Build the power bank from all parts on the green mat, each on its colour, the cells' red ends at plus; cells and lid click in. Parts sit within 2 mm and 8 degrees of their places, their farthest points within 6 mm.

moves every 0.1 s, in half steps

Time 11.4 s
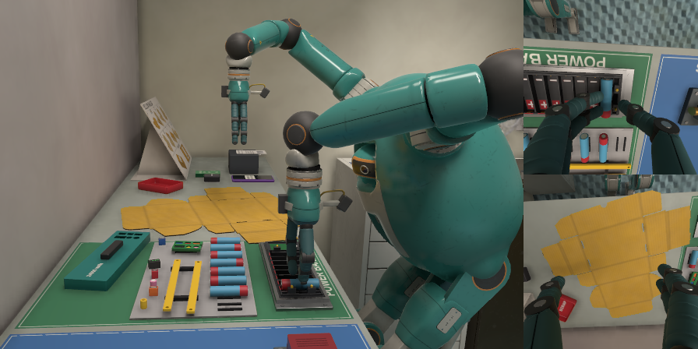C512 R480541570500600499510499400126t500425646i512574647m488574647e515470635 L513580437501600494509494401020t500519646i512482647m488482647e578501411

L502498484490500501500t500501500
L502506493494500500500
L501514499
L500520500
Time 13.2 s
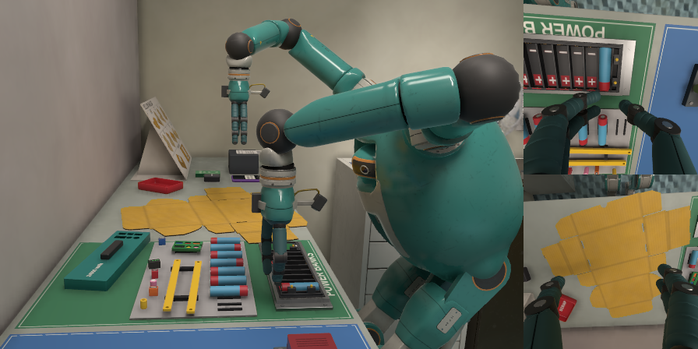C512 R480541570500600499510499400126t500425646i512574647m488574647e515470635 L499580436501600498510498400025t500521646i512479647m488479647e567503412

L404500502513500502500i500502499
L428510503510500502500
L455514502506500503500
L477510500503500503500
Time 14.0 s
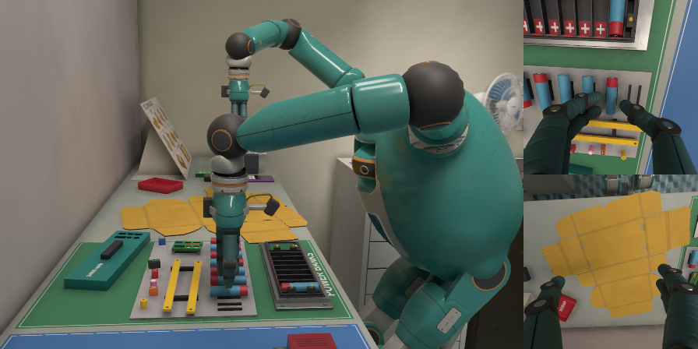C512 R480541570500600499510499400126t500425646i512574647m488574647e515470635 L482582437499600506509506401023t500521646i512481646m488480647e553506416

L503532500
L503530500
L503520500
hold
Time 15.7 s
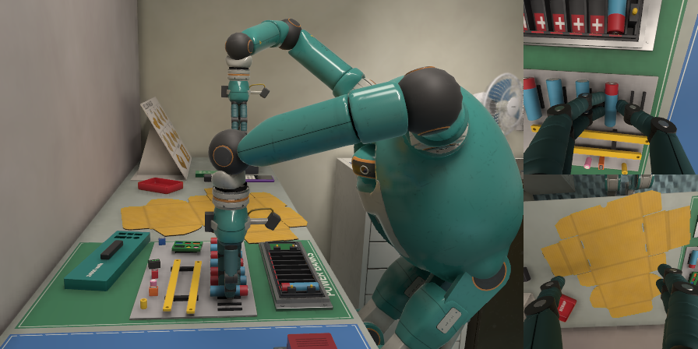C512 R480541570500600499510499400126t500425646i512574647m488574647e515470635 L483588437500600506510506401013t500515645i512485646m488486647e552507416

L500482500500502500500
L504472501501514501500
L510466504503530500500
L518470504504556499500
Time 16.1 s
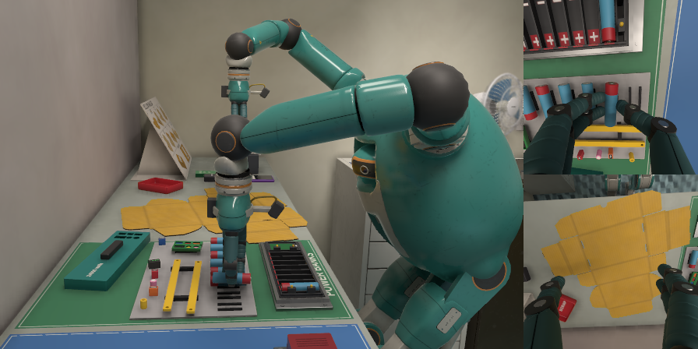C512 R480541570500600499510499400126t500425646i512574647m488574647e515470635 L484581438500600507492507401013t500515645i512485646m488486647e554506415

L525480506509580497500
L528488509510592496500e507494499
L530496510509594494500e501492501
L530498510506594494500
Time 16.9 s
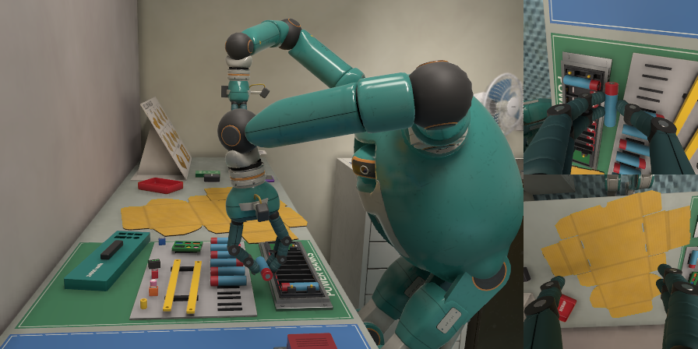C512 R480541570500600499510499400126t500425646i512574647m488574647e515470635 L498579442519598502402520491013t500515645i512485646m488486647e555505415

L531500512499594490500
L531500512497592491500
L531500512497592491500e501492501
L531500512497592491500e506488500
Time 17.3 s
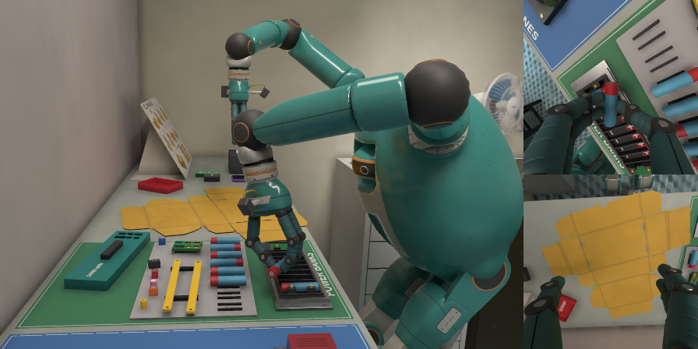C512 R480541570500600499510499400126t500425646i512574647m488574647e515470635 L505579444521597485421526556013t500515645i512485646m488486647e555505415

L531500512496592493500
L532502510494592494500
L532506510493590496500
L525510509494572497500
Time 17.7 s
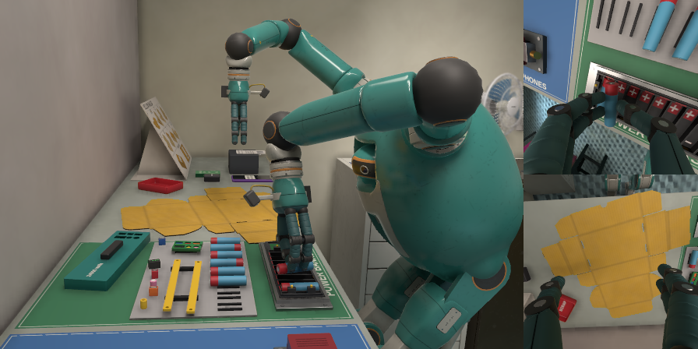C512 R480541570500600499510499400126t500425646i512574647m488574647e515470635 L511580446508595469475532591013t500515645i512485646m488486647e558504414

L517514506496550499500
L510508502497526500500
L504502501
hold
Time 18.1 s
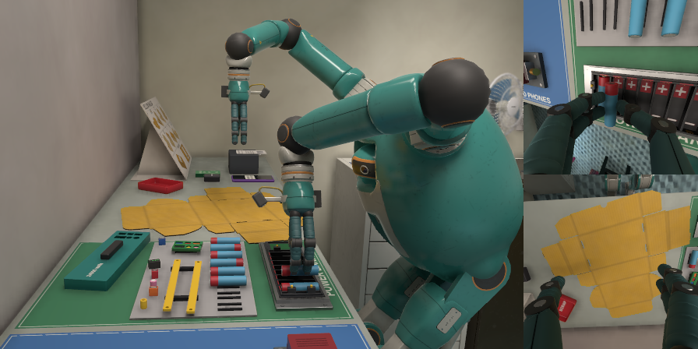C512 R480541570500600499510499400126t500425646i512574647m488574647e515470635 L513582446503594466491534594013t500515645i512485646m488486647e560504413

hold
hold
L497510500500500497500
L494520500500502497500
hold
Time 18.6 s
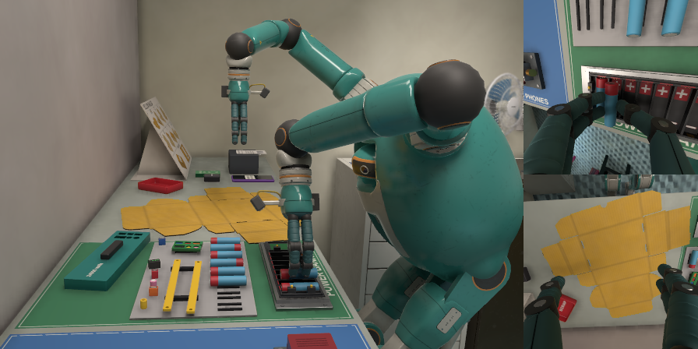C512 R480541570500600499510499400126t500425646i512574647m488574647e515470635 L512584446504594466492534594013t500515645i512485646m488486647e559505414

L499504499
hold
L500500500
Lt500494498i500505499m500505499
Lt500498499i500502499m500502499
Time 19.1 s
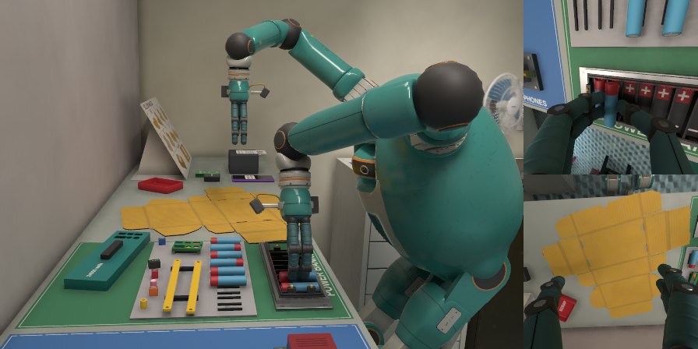C512 R480541570500600499510499400126t500425646i512574647m488574647e515470635 L512585446504594466492534594013t500515645i512485646m488486647e559505414

L500502500t500501500i500499500m500499500
L500504500t500502500i500498500m500498500
L500502500503500500500t500503500i500497500m500497500
L500490500516500502500
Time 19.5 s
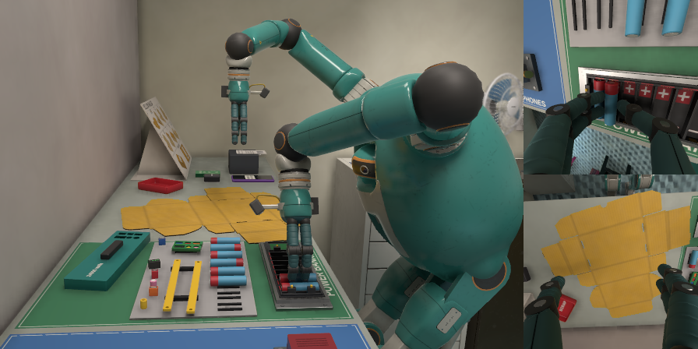C512 R480541570500600499510499400126t500425646i512574647m488574647e515470635 L512585446504594467492533594017t500518645i512484646m488484647e559506414

L501480499528498503500m500497500
L500478503537498503500i500499500
L500484511541500505500i500499500
L500490511538498505500t500501500
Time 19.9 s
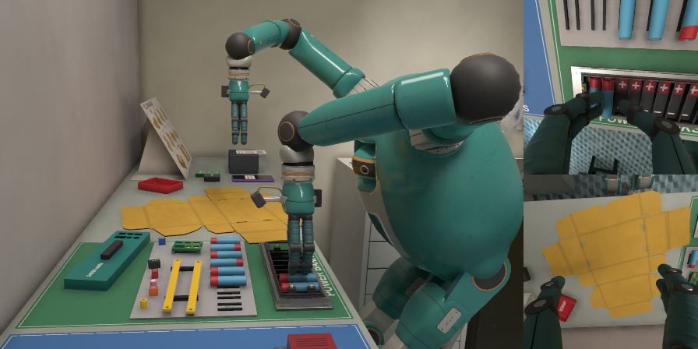C512 R480541570500600499510499400126t500425646i512574647m488574647e515470635 L512581448501600492491508599021t500519645i512482646m488481647e571502411

L500494508535498505500
L500500503523500503500
L501506499510500502500
L499514499
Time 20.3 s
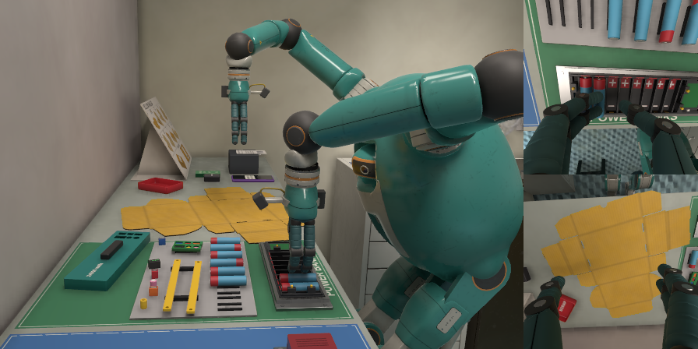C512 R480541570500600499510499400126t500425646i512574647m488574647e515470635 L512581449499599510490490599022t500520645i512481646m488481647e577501411

L500520500503500500500
L500520500
L501520499i500498501
L501514499i500497501m500497501
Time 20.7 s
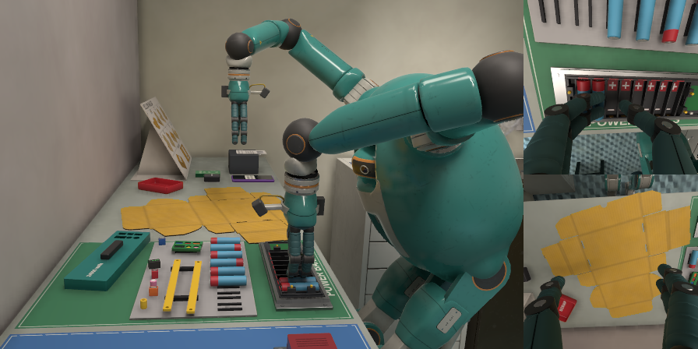C512 R480541570500600499510499400126t500425646i512574647m488574647e515470635 L512584449499599511490489599019t500520645i512484645m488485645e576502411

Li500495502m500495502
Lm500494502
Li500494503m500493503
L501508499i500492503m500492503
L501496499m500491503
L499484499i500491503m500491503
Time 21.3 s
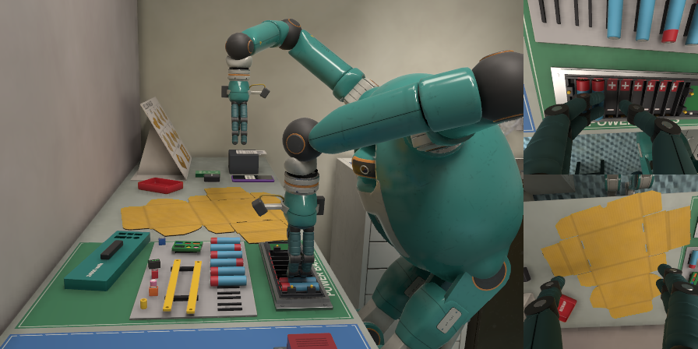C512 R480541570500600499510499400126t500425646i512574647m488574647e515470635 L512583449499599511490489599021t500520645i512482646m488482646e576502411

L483480497497500500500m500492502
L462484498494500500500i500500499m500500499
L434492498493500498500i500504499m500504499
L411498495493500498500e415510516
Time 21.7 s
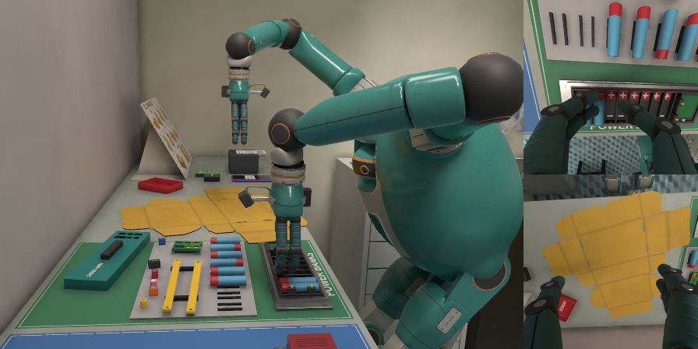C512 R480541570500600499510499400126t500425646i512574647m488574647e515470635 L504580449499600508490492599026t500520645i512478647m488477647e569503412

L401500493490500498500m500503499
L405500495489500500500
L428508498492500500500
L453514498496500501500
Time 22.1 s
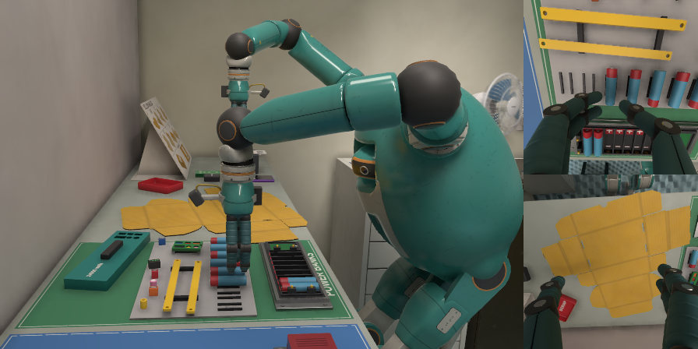C512 R480541570500600499510499400126t500425646i512574647m488574647e515470635 L484581448501600502490499599023t500520645i512480647m488480646e551506417

L479512498
L496504499499500501500
hold
L500500500
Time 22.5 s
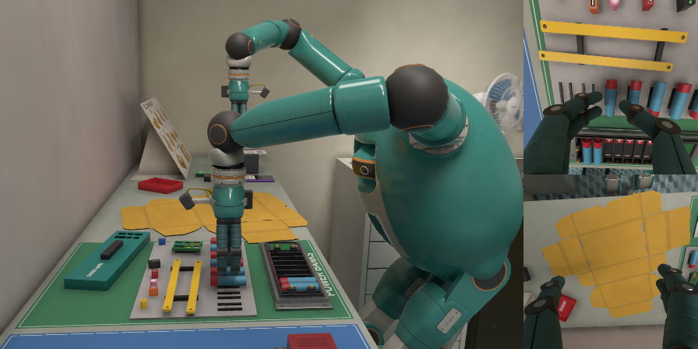C512 R480541570500600499510499400126t500425646i512574647m488574647e515471635 L481582447500600501490500599023t500520645i512480647m488480646e548507418

L500504500
L500516500
L503530500
L503528500
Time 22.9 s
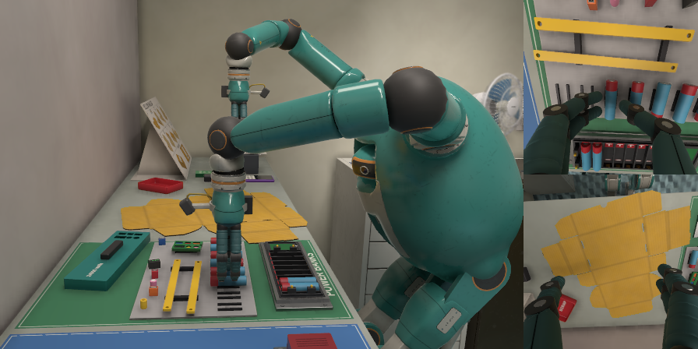C512 R480541570500600499510499400126t500425646i512574647m488574647e515471635 L481585447500600500490500599023t500520645i512480647m488480646e548508418

L501518501
L500510500
hold
hold
hold
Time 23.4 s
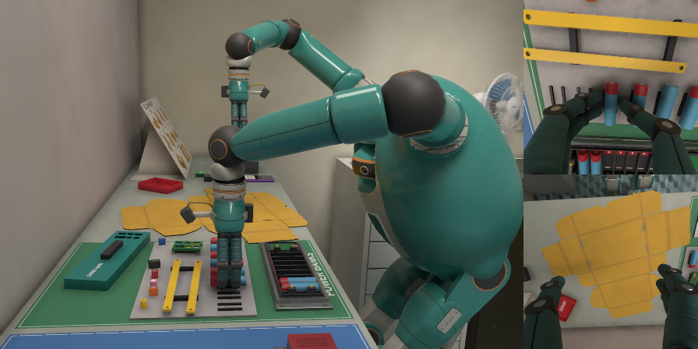C512 R480541570500600499510499400126t500425646i512574647m488574647e515471635 L482588447500600500490500599023t500520645i512480647m488480646e548509418

Lt500495500i500506499m500504500
hold
Lt500495500i500506500m500504500
Lt500495500i500505500m500504500
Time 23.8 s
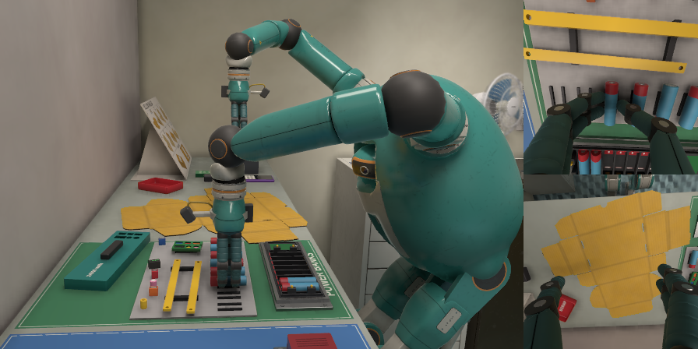C512 R480541570500600499510499400126t500425646i512574647m488574647e515471635 L481588447500600500490500599015t500516646i512485647m488484646e548509418

Lt500501500i500499500m500504500
Li500499499m500505500
Lt500496498i500504498m500502499
Lt500491497i500507498m500503498
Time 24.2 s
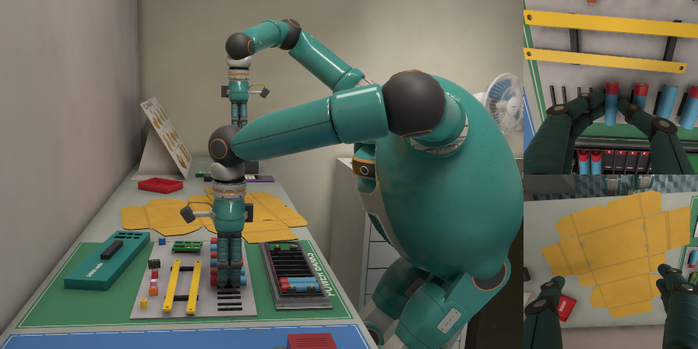C512 R480541570500600499510499400126t500425646i512574647m488574647e515471635 L482588447500600500490500599014t500517646i512485646m488485647e548509418

Lt500488496i500509498m500505497
Lt500490497
L500496500m500506498
L500488500
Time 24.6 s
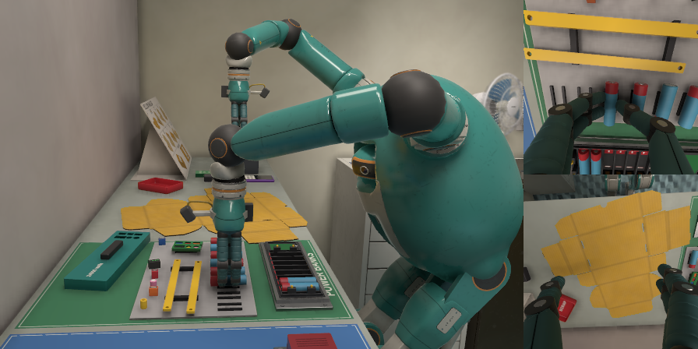C512 R480541570500600499510499400126t500425646i512574647m488574647e515471635 L482587447500600500490500599012t500515646i512486647m488485646e548509418

L504476501499502501500
L510464502497502500500
L534464506487500498500
L572474514476498498500
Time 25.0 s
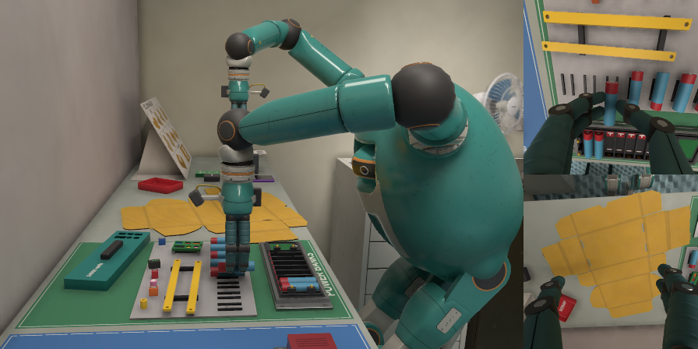C512 R480541570500600499510499400126t500425646i512574647m488574647e515471635 L487580448500600493490507599012t500515646i512486647m488485646e550506417

L600486520469500497500
L609496520465500495500e521482496
L595506517468500495500e506490500
L566514514477500497500
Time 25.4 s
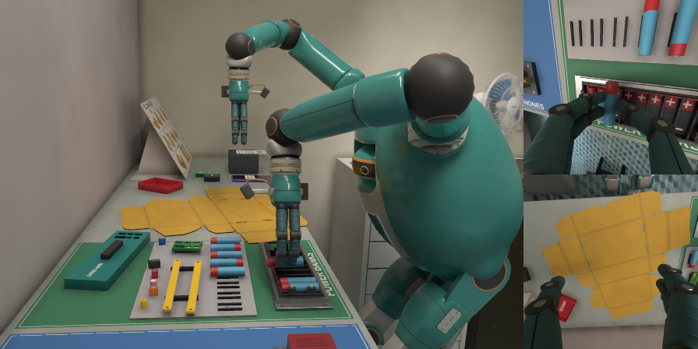C512 R480541570500600499510499400126t500425646i512574647m488574647e515471635 L509580451502595469491531595012t500515646i512486647m488485646e556503415

L538516508489500497500
L514508503
hold
hold
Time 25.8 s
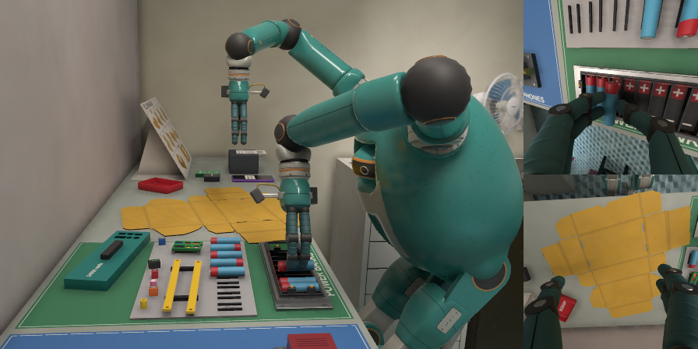C512 R480541570500600499510499400126t500425646i512574647m488574647e515471635 L512582452502594466491534594012t500515646i512486647m488485646e555504416

L501510499499498501500
L503518500499496504500
L503514500
hold
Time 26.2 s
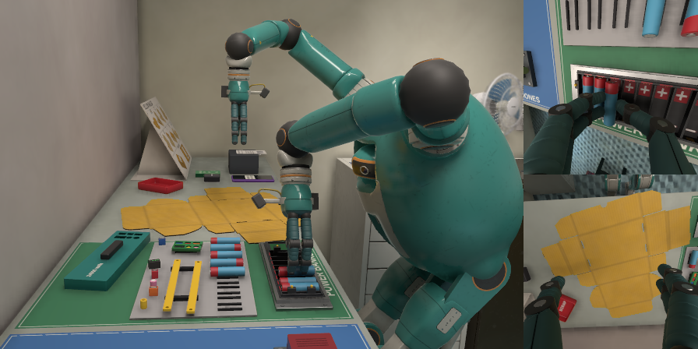C512 R480541570500600499510499400126t500425646i512574647m488574647e515471635 L512584452501594466489534593012t500515646i512486647m488485646e555505415

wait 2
L499502499t500496498i500504498m500503499
L499504499t500499500i500501500m500501500
L500504500t500502500i500498500m500498500
L500502500501500501500t500503500i500497500m500497500
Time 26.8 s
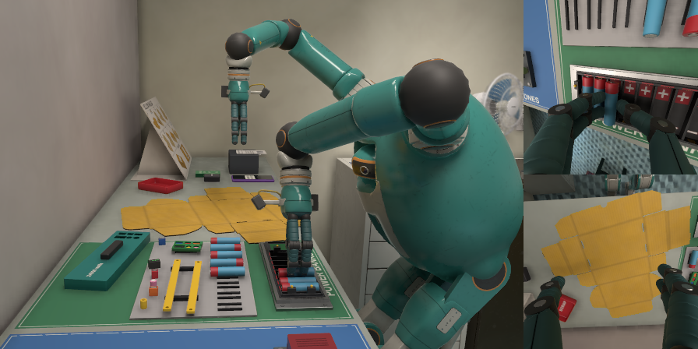C512 R480541570500600499510499400126t500425646i512574647m488574647e515471635 L512585451501594466489534593014t500516646i512485647m488484647e555505415

L500492500516500502500t500504500i500496500m500496500
L500480500530500502500t500503500m500497500
L500478503537502500500m500499500
L498484510540502500500
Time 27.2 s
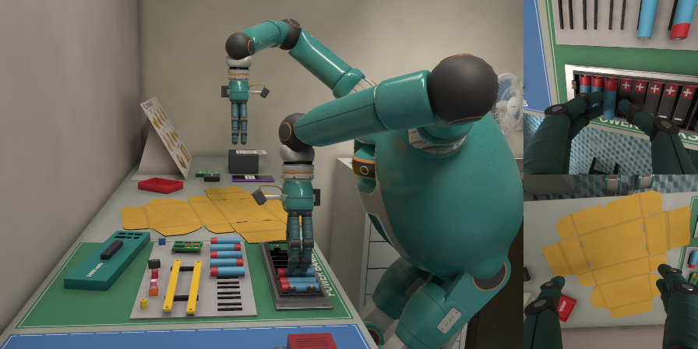C512 R480541570500600499510499400126t500425646i512574647m488574647e515471635 L512582452500599484489516598021t500520646i512481647m488481646e565503413

L497490511538500502500
L498494507535500502500
L500500503524502502500
L499506499511500500500
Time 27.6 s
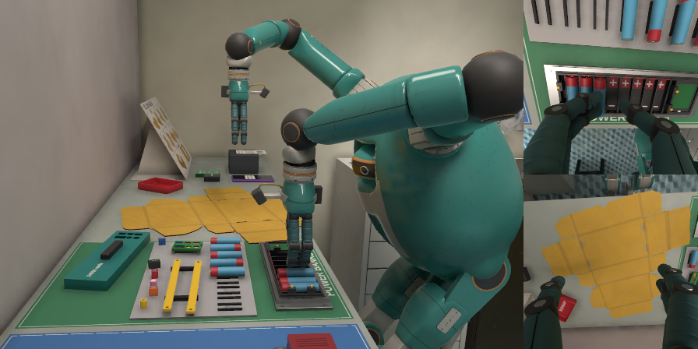C512 R480541570500600499510499400126t500425646i512574647m488574647e515471635 L512581455499600509490491599022t500520646i512481647m488481646e573502411

L499514499503500500500
L500520500
L500522500500500500500i500499500
L501522499i500497501m500497502
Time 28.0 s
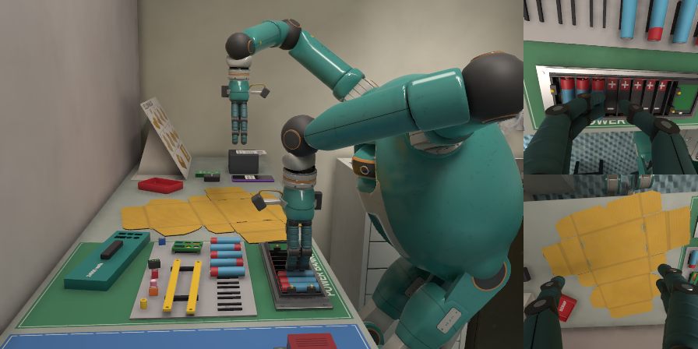C512 R480541570500600499510499400126t500425646i512574647m488574647e515471635 L512583455499599510490490599018t500520646i512484646m488484645e573502411

Li500495501
Li500494502m500494502
Li500493502m500493502
Li500492503m500492503
L500508497t500501500i500491503m500491503
L500496497i500490503m500491503
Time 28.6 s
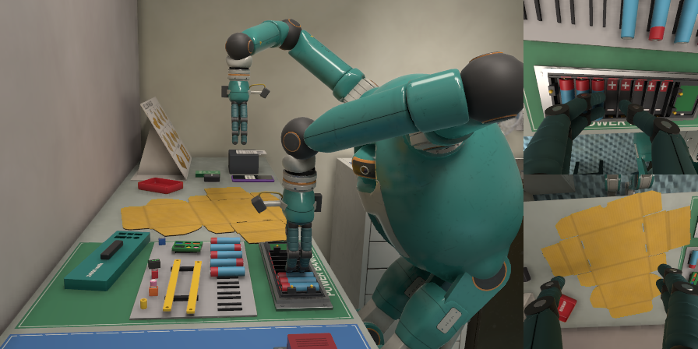C512 R480541570500600499510499400126t500425646i512574647m488574647e515471635 L512584455499599510490490599018t500520646i512484645m488484645e573502411

L497484497i500490503m500490503
L482480498i500491502
L460484502497500500500i500500499m500499500
L432492508493500498500i500504499m500504499
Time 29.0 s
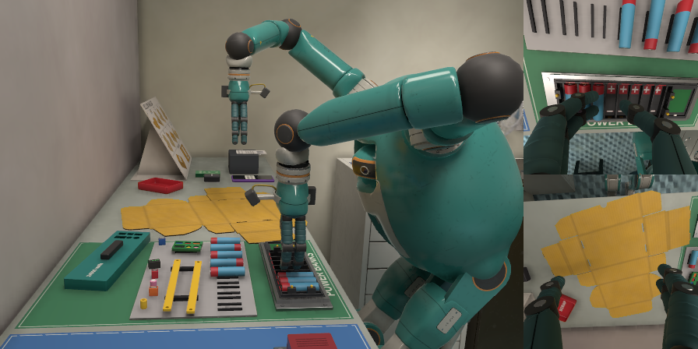C512 R480541570500600499510499400126t500425646i512574647m488574647e515471635 L507580455499600510490490599028t500521646i512475648m488475648e570502412

L411498509490500498500i500505499m500505499e409506521
L401500510489500500500m500504499e403506530
L405500509490500501500e409508536
L428508506492500500500i500501500
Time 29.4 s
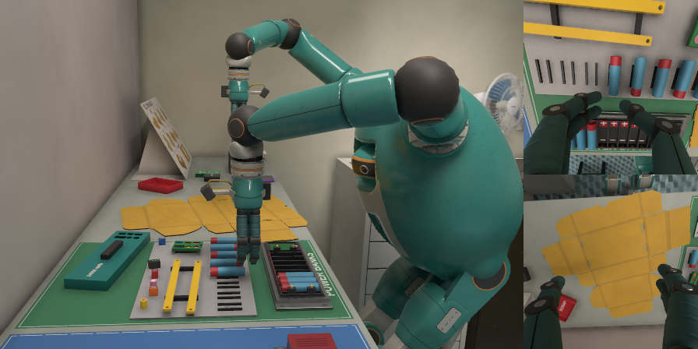C512 R480541570500600499510499400126t500425646i512574647m488574647e515470635 L487580457500600502490498599024t500521646i512480647m488480647e549504418

L453514504
L479512501
hold
L500500500
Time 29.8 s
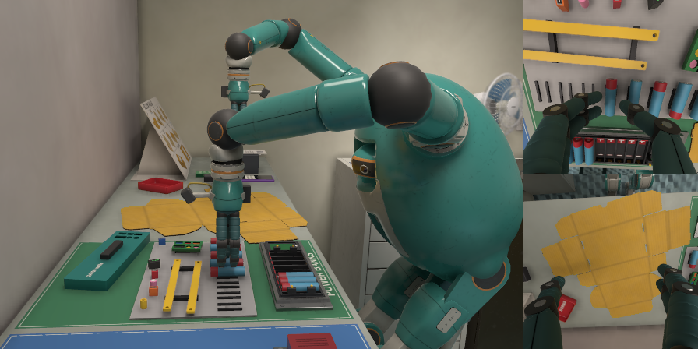C512 R480541570500600499510499400126t500425646i512574647m488574647e515470635 L480582457500600500490500599023t500521646i512480647m488480647e544506421

hold
L500504500
L501516499
L501530499500502500500
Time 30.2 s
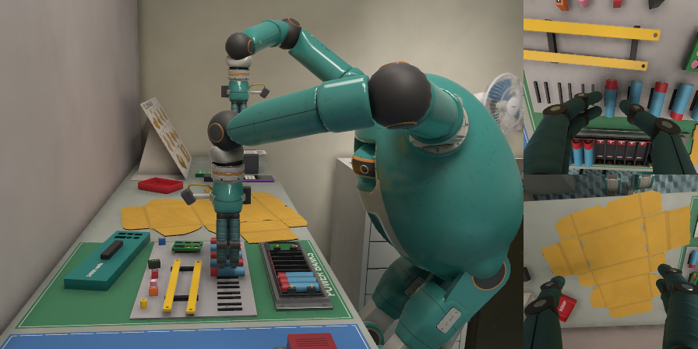C512 R480541570500600499510499400126t500425646i512574647m488574647e515470635 L480583457500600500490500599023t500521646i512480647m488480647e543506420

L503528500
L500518500
L500510500
hold
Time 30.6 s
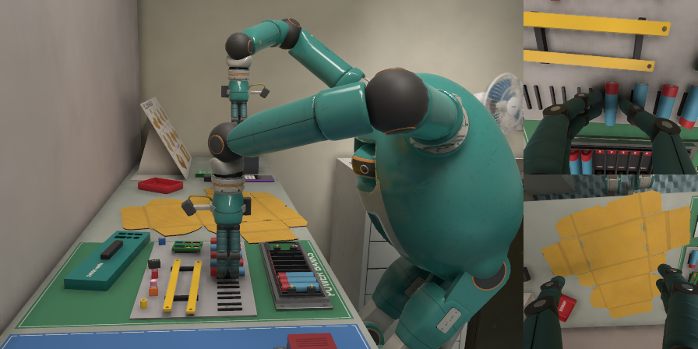C512 R480541570500600499510499400126t500425646i512574647m488574647e515470635 L481588457500600500491500600023t500521646i512480647m488480647e543508421

hold
hold
Lt500494500i500506500m500506500
hold
Lt500494500i500506500
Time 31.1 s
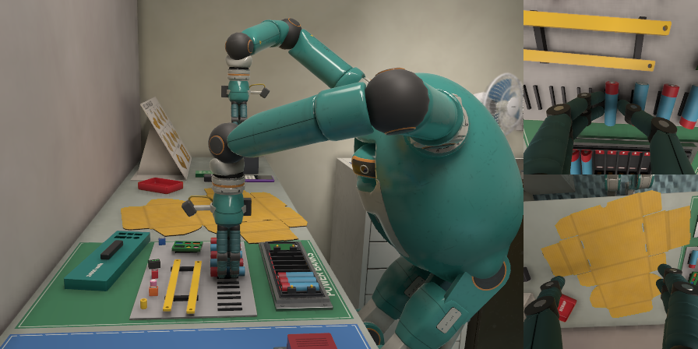C512 R480541570500600499510499400126t500425646i512574647m488574647e515470635 L481588457500600500491500600015t500517646i512484647m488484647e543508421

Lt500499500i500506500m500506500
Lt500497499i500502499m500502499
Lt500493497i500504498m500504498
Lt500489496i500506497m500506497
Li500507497
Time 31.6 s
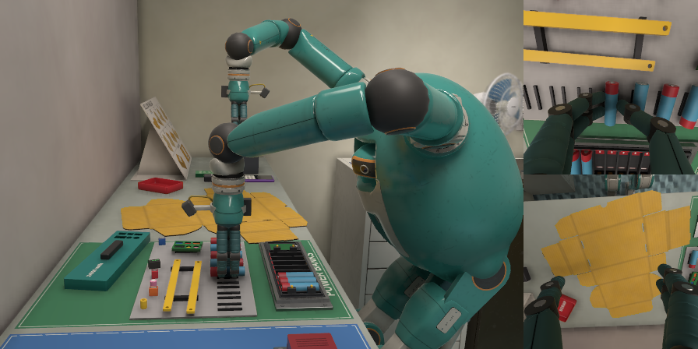C512 R480541570500600499510499400126t500425646i512574647m488574647e515470635 L481588457500600500491500600013t500516646i512485647m488485647e543508420

L500496500t500490496
L500486500m500507497
L503474500499500501500
L508466500
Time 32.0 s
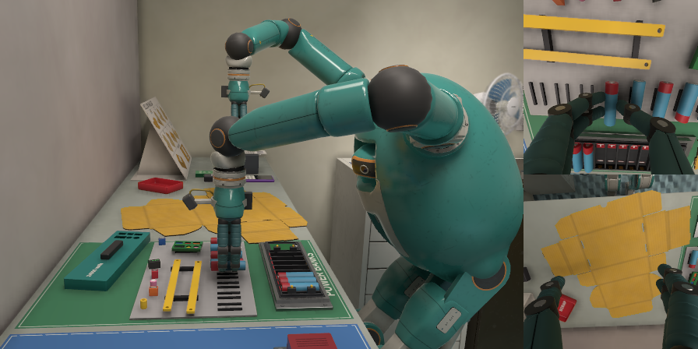C512 R480541570500600499510499400126t500425646i512574647m488574647e515470635 L481584457500600500491500600013t500515646i512485647m488485646e544507420

L535466502489500500500
L573474504475500497500
L600486503468500495500
L610494504465500495500e521486493
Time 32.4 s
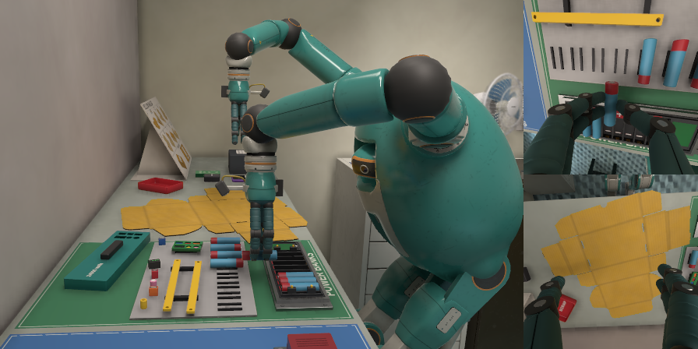C512 R480541570500600499510499400126t500425646i512574647m488574647e515470635 L499579457501598480491520598013t500515646i512485647m488485646e549504418

L595506503469500497500e510488499
L568514501477500497500e497498503
L540516500486498497500e491506503
L516508502
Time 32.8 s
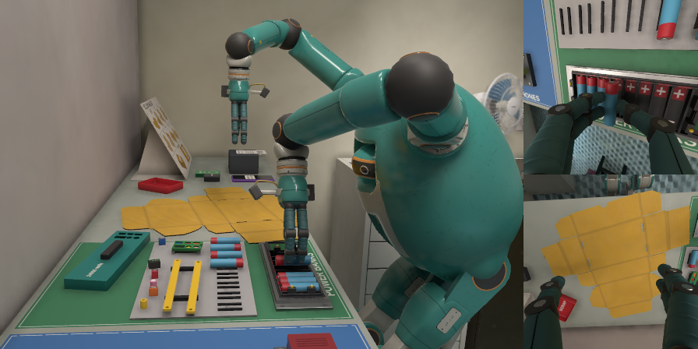C512 R480541570500600499510499400126t500425646i512574647m488574647e515470635 L512582457503594466490535593013t500515646i512485647m488485646e550503418

hold
hold
hold
L499510499501500499500
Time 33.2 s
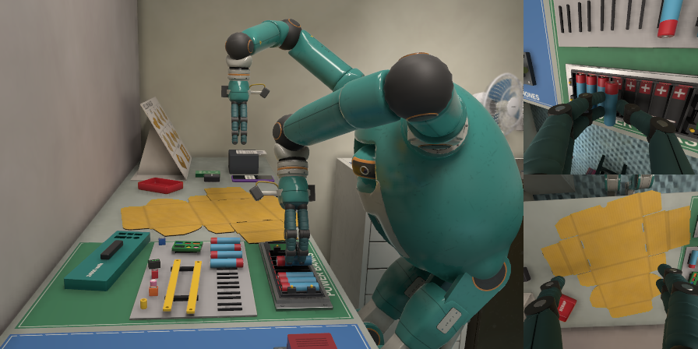C512 R480541570500600499510499400126t500425646i512574647m488574647e515471635 L512582457503594466490534593013t500515646i512485647m488485646e550503418

L499518499
L501514499
hold
L500500500
hold
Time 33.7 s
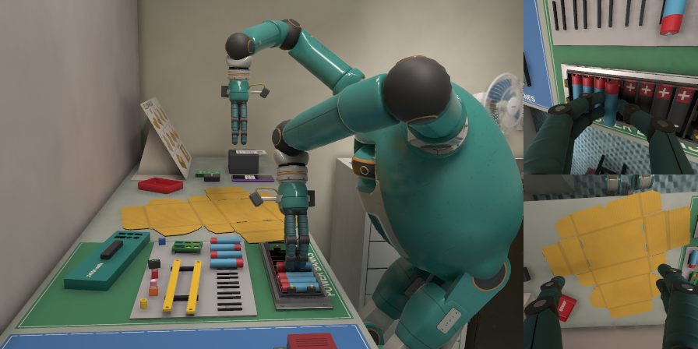C512 R480541570500600499510499400126t500425646i512574647m488574647e515471635 L512585457503594466491534594013t500515646i512485647m488485646e549504418

Lt500493497i500506498m500505498
L500502500t500498499i500502499m500502499
Lt500501500i500499500m500499500
L500502500t500502500i500498500m500498500
L500502500503500500500t500503500i500496500m500496500
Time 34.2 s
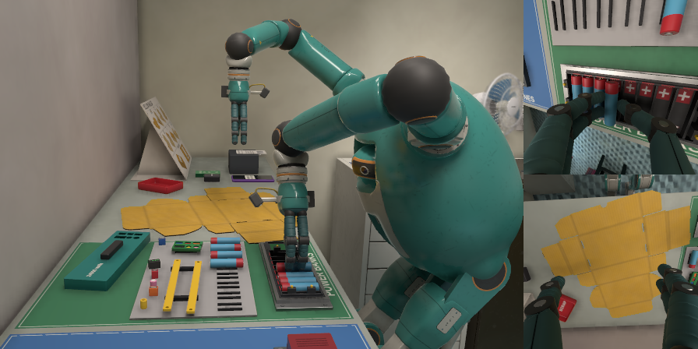C512 R480541570500600499510499400126t500425646i512574647m488574647e515471635 L512585457503594466491534594016t500517646i512484647m488484646e549504418

L500492500516500502500t500503500
L500480500528500503500m500498500
L499478504537500503500
L498484510540500503500
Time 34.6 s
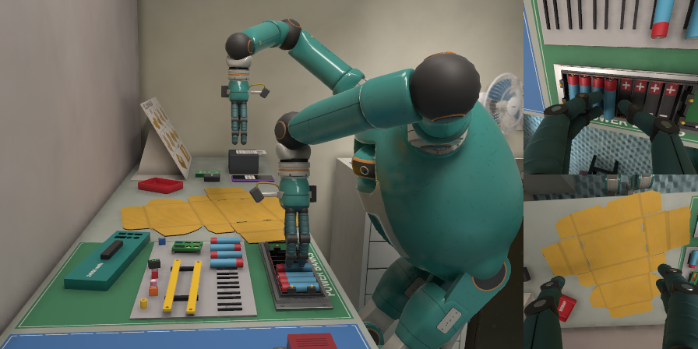C512 R480541570500600499510499400126t500425646i512574647m488574647e515471635 L511582458502599485490516598021t500520646i512481647m488481646e559502414

L498490510540500503500
L497494508535500505500
L499500504523500503500
L500506500511502500500
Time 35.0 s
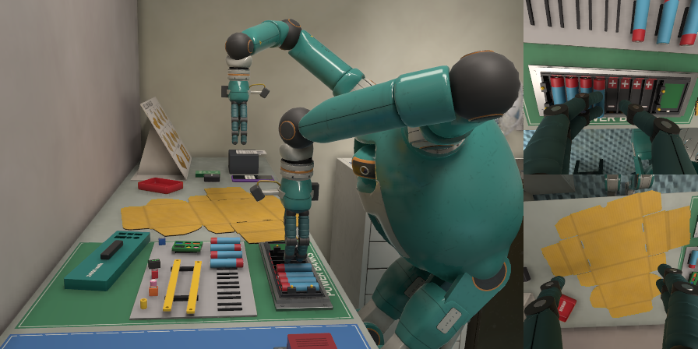C512 R480541570500600499510499400126t500425646i512574647m488574647e515471635 L511580460499600509490491599022t500520646i512481647m488481646e570502412

L501514499
L500520500
L500522500
L501522499m500496502
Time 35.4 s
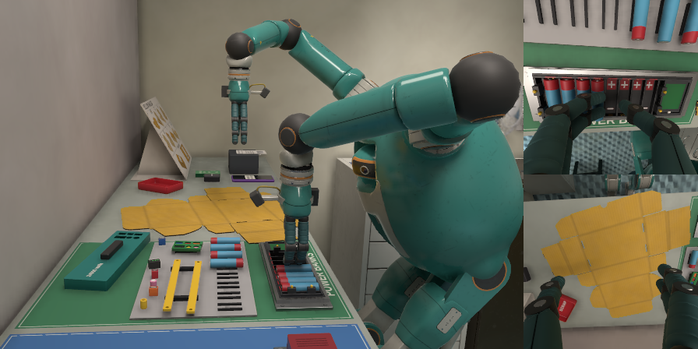C512 R480541570500600499510499400126t500425646i512574647m488574647e515471635 L511583460499599511491489599017t500520646i512486645m488486645e569502412

Li500494503m500494503
Li500493503m500492503
Li500492503m500491504
Li500491503m500490504
